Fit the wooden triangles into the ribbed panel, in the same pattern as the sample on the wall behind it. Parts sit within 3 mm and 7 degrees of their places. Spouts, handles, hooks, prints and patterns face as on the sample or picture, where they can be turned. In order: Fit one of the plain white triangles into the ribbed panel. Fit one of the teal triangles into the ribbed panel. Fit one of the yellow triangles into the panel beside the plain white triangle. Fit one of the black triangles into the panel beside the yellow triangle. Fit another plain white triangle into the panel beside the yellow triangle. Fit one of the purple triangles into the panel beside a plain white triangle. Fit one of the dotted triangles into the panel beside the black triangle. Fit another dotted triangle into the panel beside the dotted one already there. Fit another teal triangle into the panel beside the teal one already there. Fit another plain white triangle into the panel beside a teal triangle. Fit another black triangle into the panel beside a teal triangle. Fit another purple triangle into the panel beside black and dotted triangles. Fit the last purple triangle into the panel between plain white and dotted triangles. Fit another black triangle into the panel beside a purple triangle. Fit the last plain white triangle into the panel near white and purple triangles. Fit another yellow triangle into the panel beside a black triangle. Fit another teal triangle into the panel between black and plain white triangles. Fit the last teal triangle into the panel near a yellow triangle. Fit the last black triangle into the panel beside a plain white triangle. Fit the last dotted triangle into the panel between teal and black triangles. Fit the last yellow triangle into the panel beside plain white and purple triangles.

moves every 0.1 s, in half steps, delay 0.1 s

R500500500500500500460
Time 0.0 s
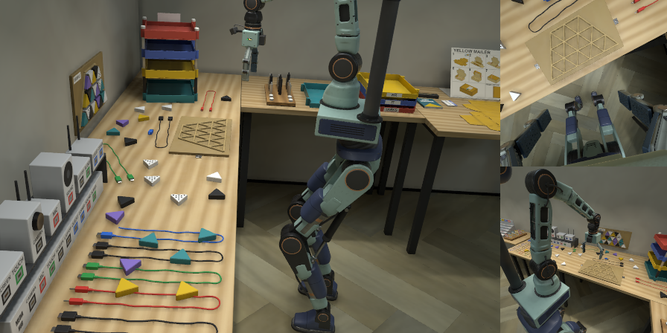C525 R505626721499600501521500598138e577513693

R499502493500500500460
R495508480500500500460
R488516459500500500460
R482524434500500500460
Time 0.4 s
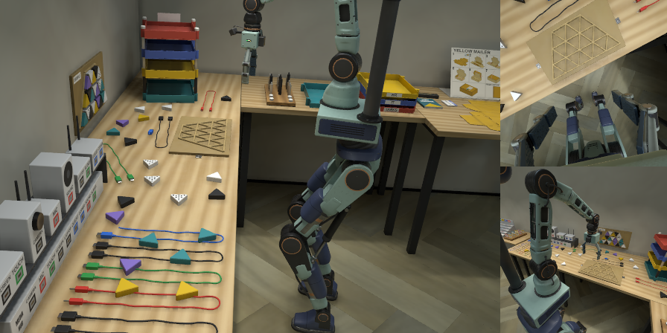C525 R504627718499600501522500598112e576513693

R475530416500500500460
R473534404500498500473
R473536402
R473534402
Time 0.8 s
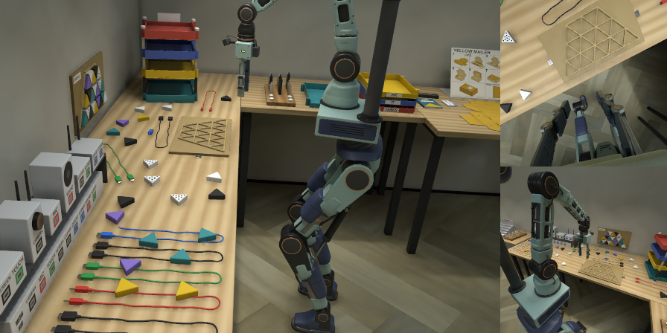C525 R499634699500600501521499598064e572514691

R472534400
R472536400
R473534402
R473534402
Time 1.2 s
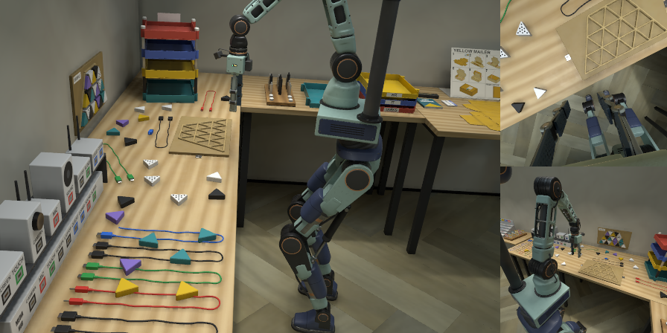C525 R492643674500600501521499598063e559517686

R472536400
R472538400
R473540404
R474548409
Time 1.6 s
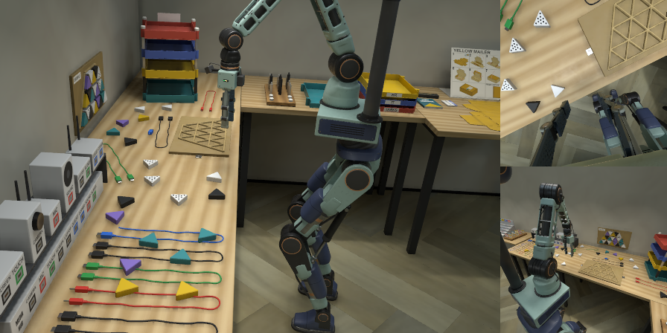C525 R486650655500600501521499598063e549522681

R477562417499498501500
R481578430
R486588450
R491592467
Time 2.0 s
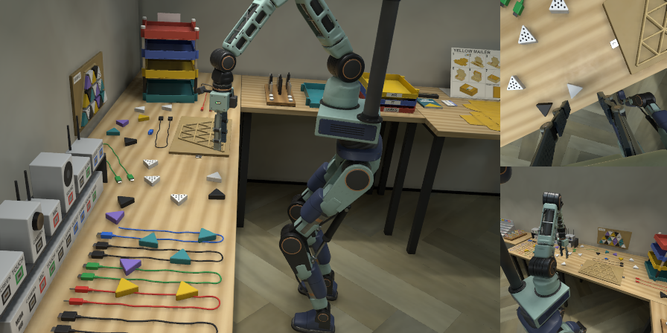C525 R481665637500600501520499598063e537532670

R493580484
R499566493
R499548499
R499530501
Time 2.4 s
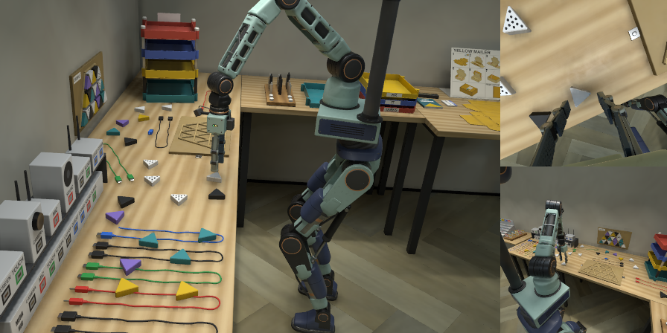C525 R480682634500600500520500598063e527542664

R500514500
R500504500499500499500
hold
hold
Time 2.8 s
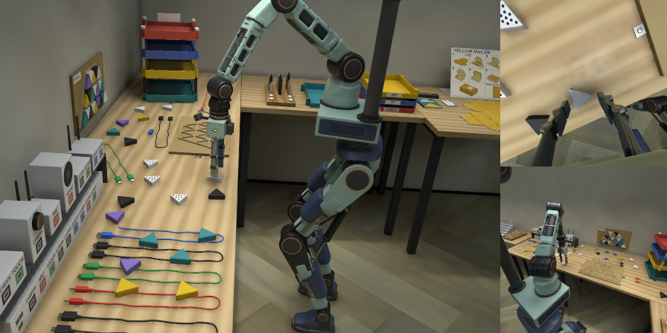C525 R480684634500600500520500598063e525545663

R501502501
R500510500501500501500
R497518497501502501500
R496522496
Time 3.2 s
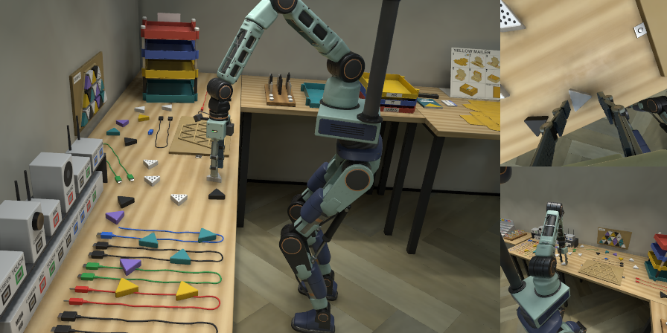C525 R480686634500600500520500598063e525546663

R497520497
R499514499
hold
R500502500
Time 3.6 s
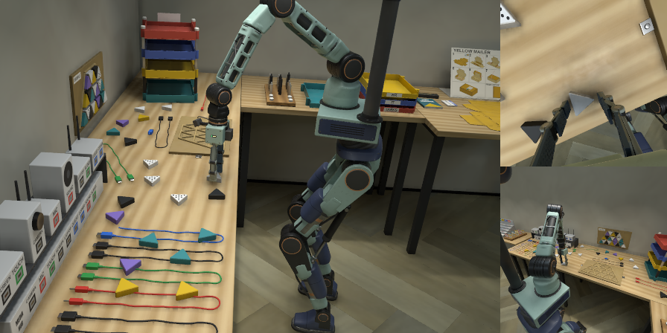C525 R479690633499600500521500598063e523549661

R500500500500502500479
hold
hold
hold
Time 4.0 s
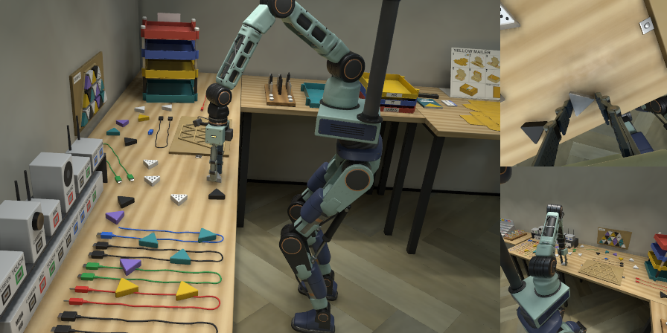C525 R479690633499600500522500598048e523549661

hold
hold
R500498500500500500495
R500486500
R500472503500498500500
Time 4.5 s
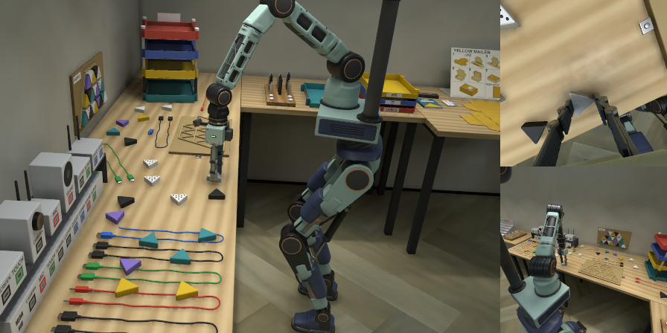C525 R479690633499600500522500598046e523549661

R497450517500496500500
R492436538500492500500
R485446569500486500500
R479466594500480500500
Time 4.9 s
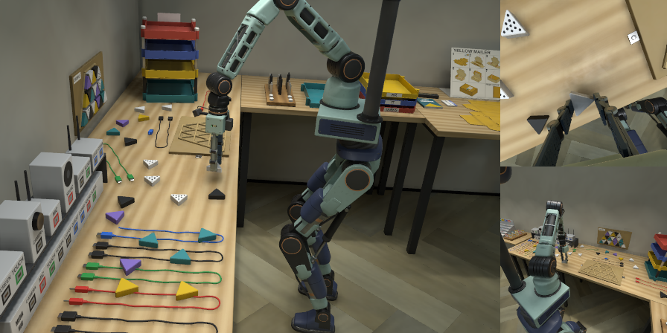C525 R479679637499600500518500598046e527542666

R476484605499478499500
R474494607499478499500
R476500605501478499500
R474500607503478500500
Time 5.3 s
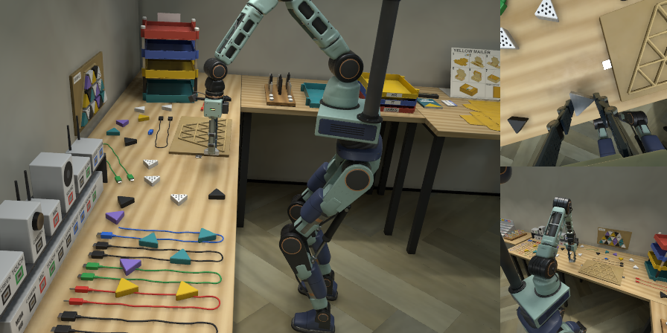C525 R474675659499600499502501600046e527538681

R474500610501478501500
R474500607500478500500
R474500607500476500500
R474500607501476501500
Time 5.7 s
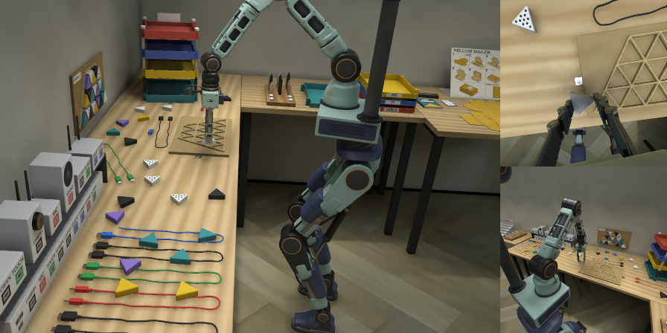C525 R468675683499600500485500599046e526540696

R476500605501478501500
R476500608501478501500e501522571
R474502610500478500500e501528571
R474504607500478500500
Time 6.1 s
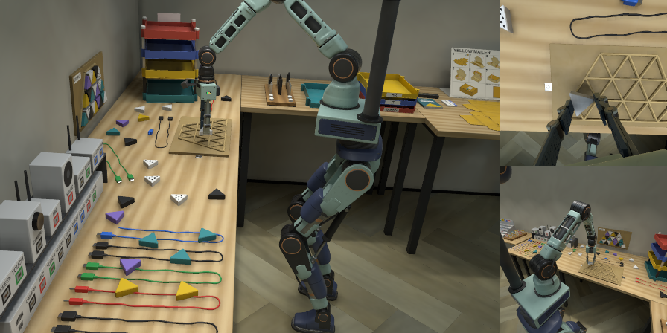C525 R463675707499600501468499595046e526543711

R476508600501478501500
R479514591501480501500
R484528562501486501500
R492538532501490501500
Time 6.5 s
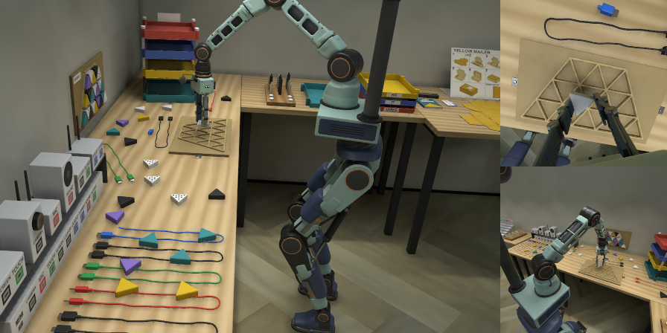C525 R458676730499600500453499588046e526551724

R495534513
R500522503
hold
R500504497
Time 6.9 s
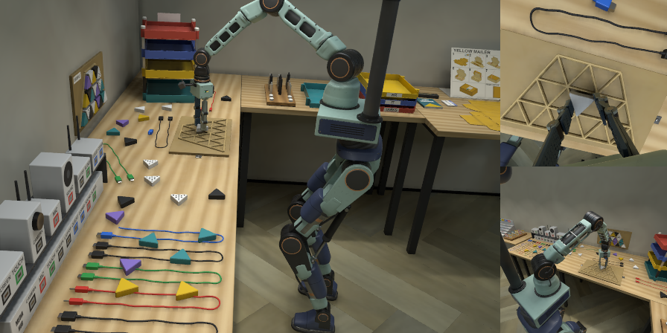C525 R457683734499600501449499586046e524556727

hold
R500500500
hold
R500504500499500499500
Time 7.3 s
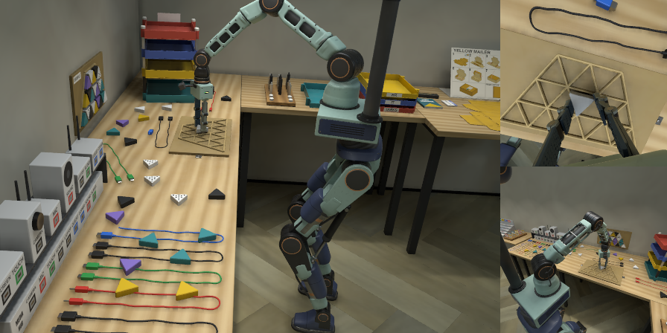C525 R457684734499600501449498586046e524557726

R500510500
R499512501
R499510501
R500508500
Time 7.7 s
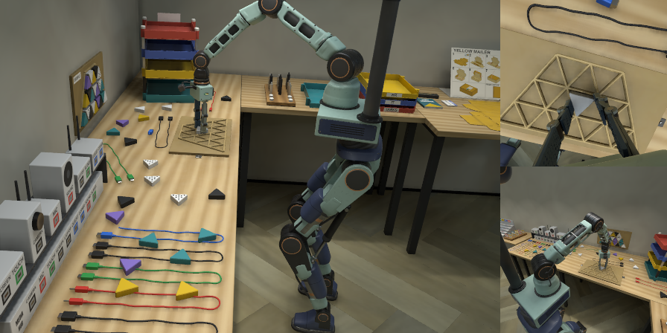C525 R457686734499600500449499586046e523558727

R500504500500500500510
R500502500500500500505
R500500500
hold
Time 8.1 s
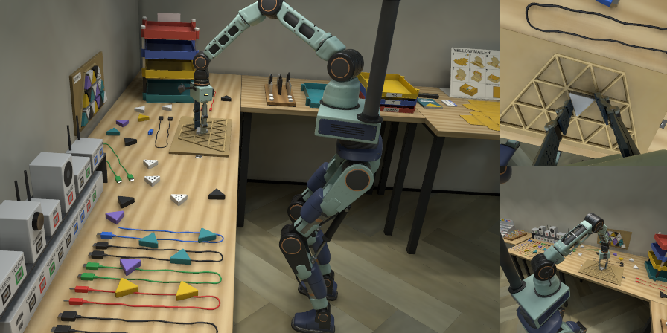C525 R456687734499600500449499586051e523559727

R500498500
R500486500
R500474494500500500512
R504462469
R507460438500502500500
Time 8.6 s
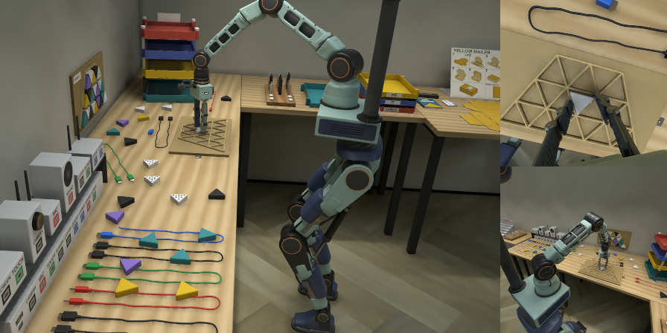C525 R457684734499600500449499586054e524557726

R511470413499502501500
R511484398499502501500
R513494391499502501500
R513498391497502503500
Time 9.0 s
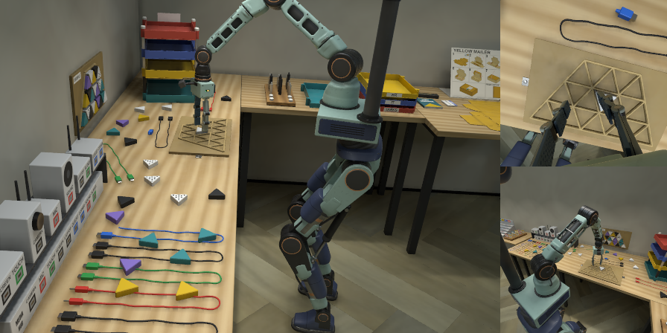C525 R459677716498600500450499587063e525548717

R513500391497502503500
R514500390497502503500
R514500390497502503500
R513500391497502503500
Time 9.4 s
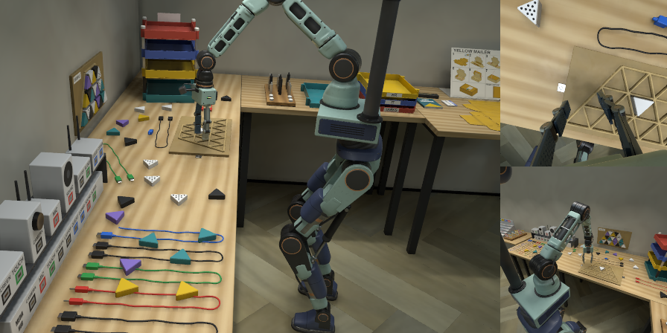C525 R462677689495600498452499588063e524543702

R512500390497502503500
R513500389497502503500e496498446
R513500391
R513500391497502503500
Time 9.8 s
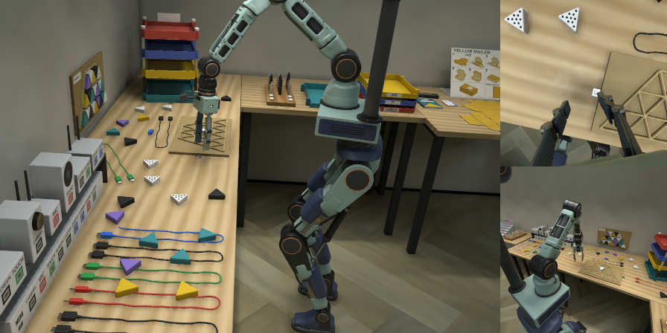C525 R464677667493600497453500588063e523542692

R513500389498502504500
R514500390498502504500
R512500390497502503500
R511500393497502503500
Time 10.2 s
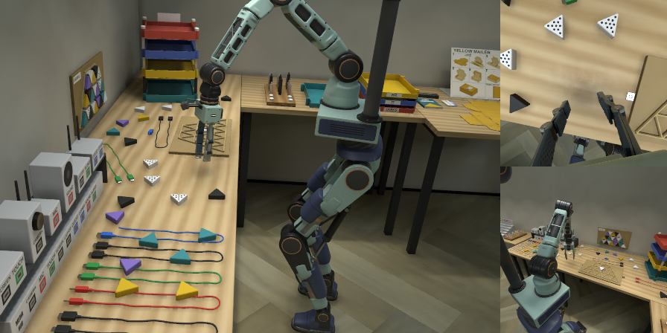C525 R467677643490599496454499589063e524543677

R512500390497500503500
R512500390498502504500
R512502390498502504500
R513500391496502504500
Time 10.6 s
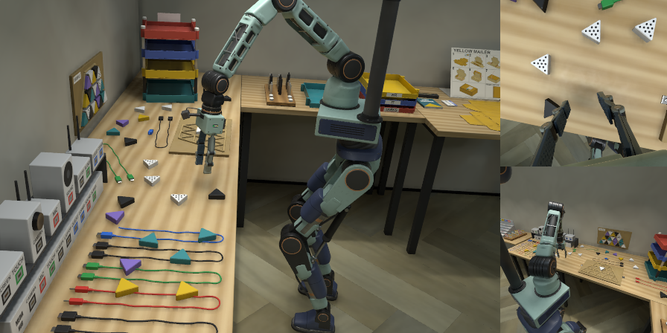C525 R470677615488599495456500590063e526547658

R513500391496502504500
R512500390
R510500389498500504500
R513500391498502504500
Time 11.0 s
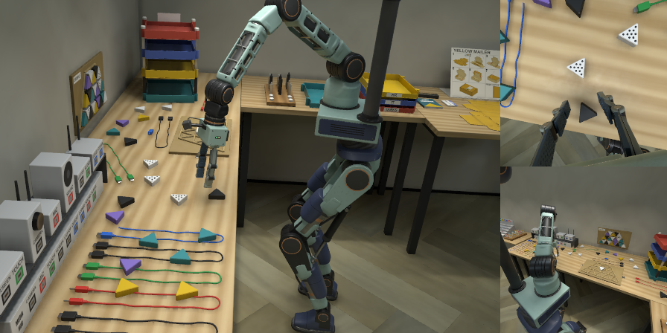C525 R472677594486599493457500590063e527551648

R513500391497502506500
R512502390
R510502391498502504500
R512502390496502504500
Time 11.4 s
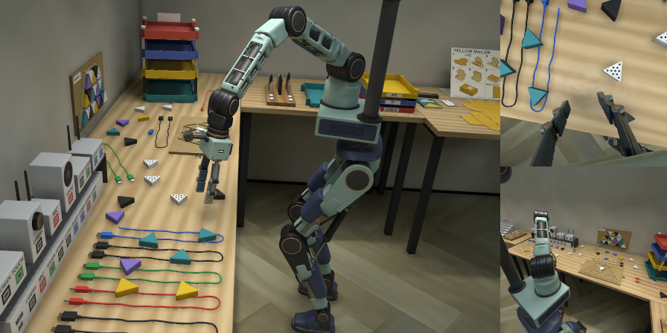C525 R475677567483598492458500591063e532564630

R513508397496502504500
R510514408497502506500
R508524429
R504530452
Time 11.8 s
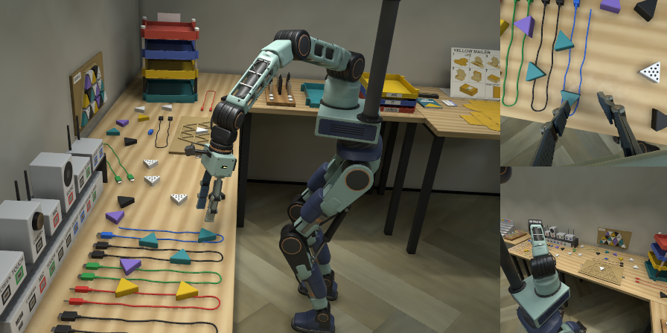C525 R478679545480598491460500592063e536580619

R499526476497500503500
R499520493
hold
R499504501
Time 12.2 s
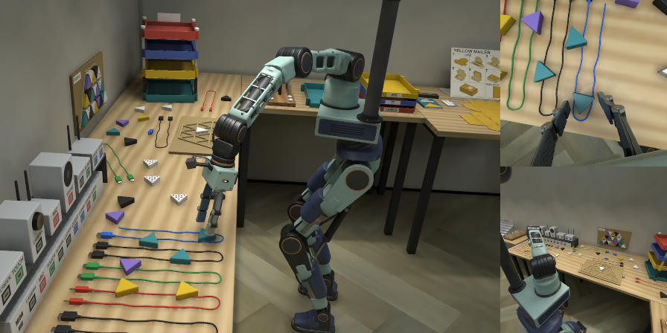C525 R478684540479597490460500592063e537586617

hold
hold
R501508501500498500500
R501514501500496500500
R501518501500496500500
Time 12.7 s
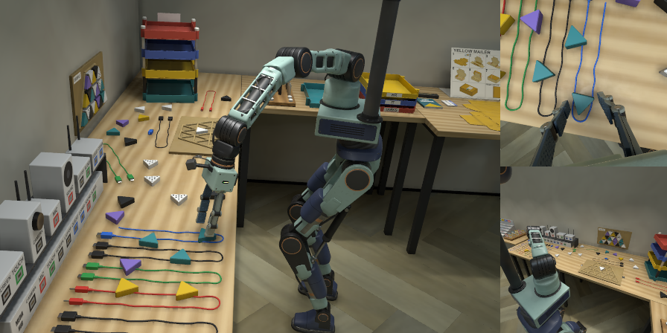C525 R478685541479597490459501591063e537586617

R501518501500496500500
R501512501
R500506500
hold
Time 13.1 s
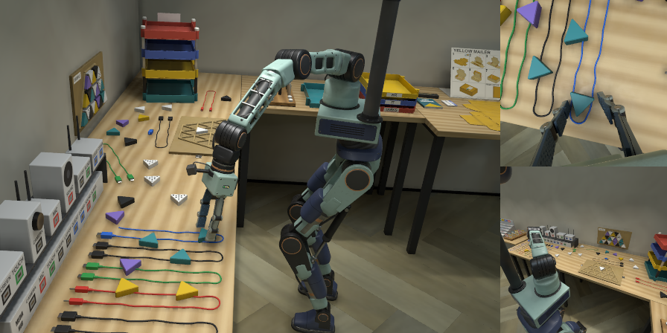C525 R479689541479597490457500590063e537587617

hold
R500500500500500500479
hold
hold
